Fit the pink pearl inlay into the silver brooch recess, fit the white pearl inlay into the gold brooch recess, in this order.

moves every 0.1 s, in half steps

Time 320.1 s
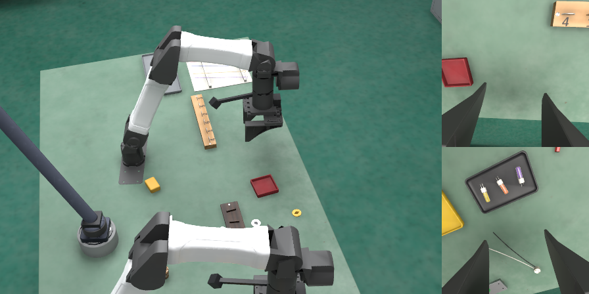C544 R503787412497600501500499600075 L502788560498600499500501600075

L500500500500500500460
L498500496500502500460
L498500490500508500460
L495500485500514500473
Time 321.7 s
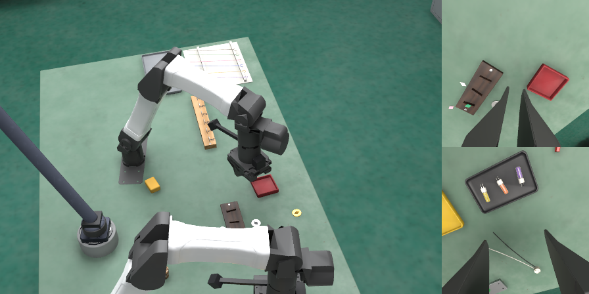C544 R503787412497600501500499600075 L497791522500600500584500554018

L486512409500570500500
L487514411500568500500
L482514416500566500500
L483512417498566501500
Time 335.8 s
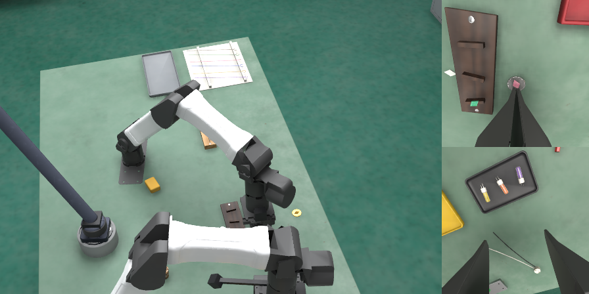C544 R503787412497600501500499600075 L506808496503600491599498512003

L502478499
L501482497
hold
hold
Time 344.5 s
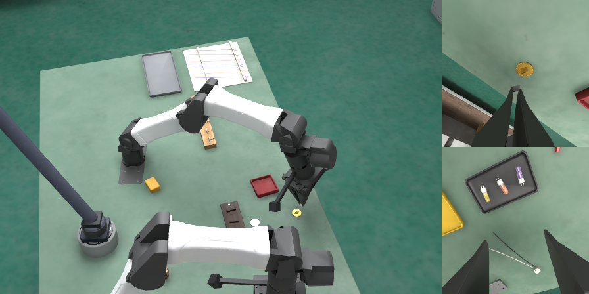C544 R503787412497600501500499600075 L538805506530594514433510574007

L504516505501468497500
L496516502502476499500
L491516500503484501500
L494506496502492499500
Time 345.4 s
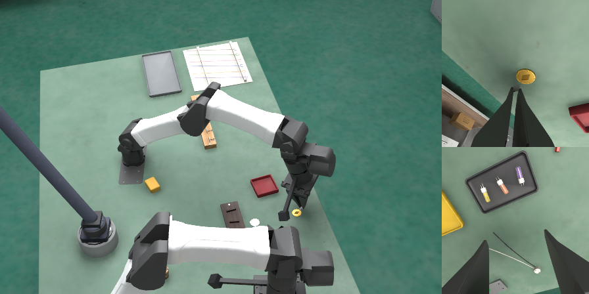C544 R503787412497600501500499600075 L538809507528594522419511557007

L495498498500500500500
L490506498502498504500
L489506496501498502500
L494502492
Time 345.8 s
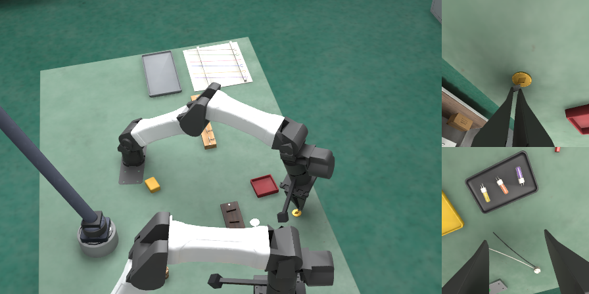C544 R503787412497600501500499600075 L537810506526594523418509557007

L494502492
L495504494
L495512498
L494518501503498501500
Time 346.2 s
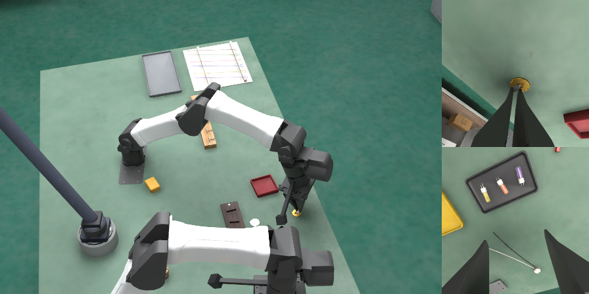C544 R503787412497600501500499600075 L536811505527594522418510557007

L494518501
hold
L496516500502500504500
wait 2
L497504499500500500500
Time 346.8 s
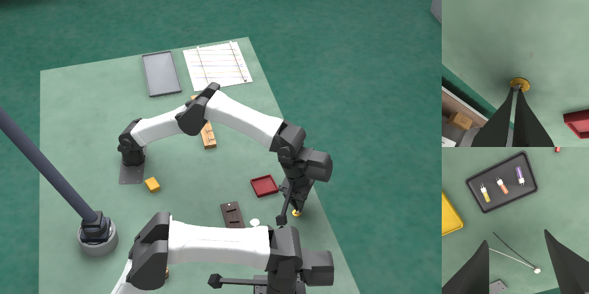C544 R503787412497600501500499600075 L536811506527594523418510556007

L499496498499500498500
L495494494
hold
L494496496
L491496495
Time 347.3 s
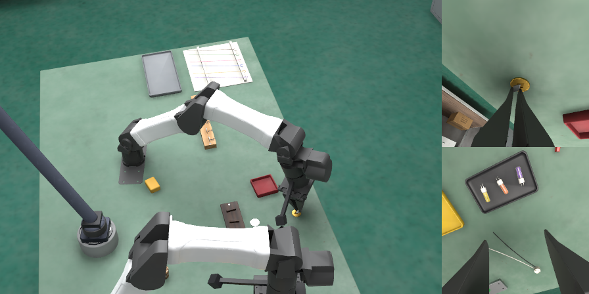C544 R503787412497600501500499600075 L535811505527593523418511556007

L491496495
L494498496
L494498496
L493498494
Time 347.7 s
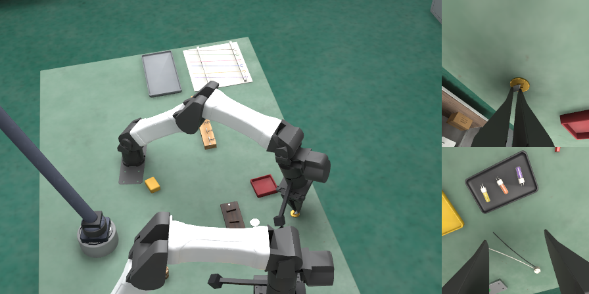C544 R503787412497600501500499600075 L534811505527593523418511556007

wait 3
L498494496499500498500
L500492496
L500494496
L498492496
L496492495
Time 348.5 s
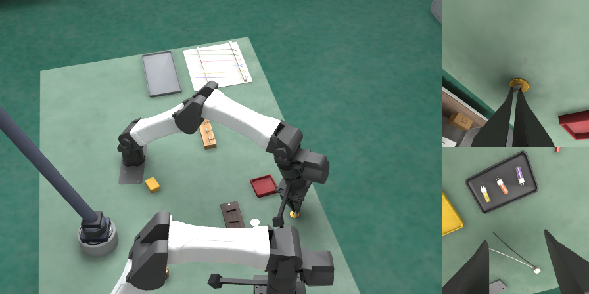C544 R503787412497600501500499600075 L534811504527594523418510556007

L494494496
L494496496
L496494495
L496496495
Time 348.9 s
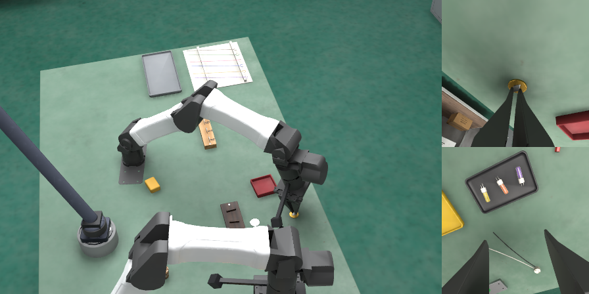C544 R503787412497600501500499600075 L533811504527593522418511556007

L496496495
hold
hold
hold
L500500500500500500500
hold
hold
hold
L501500502
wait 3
L500502500500500500510
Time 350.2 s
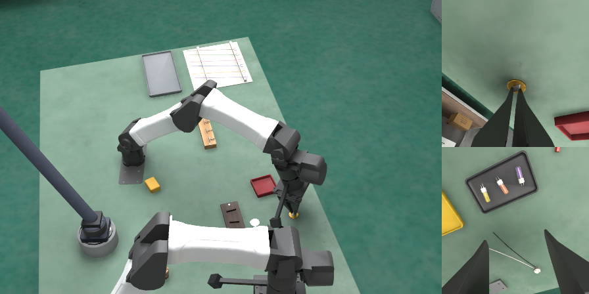C544 R503787412497600501500499600075 L532811504527594522418511556007

L500500500500500500506
L499500498
hold
L498500501
L498490496499500498500
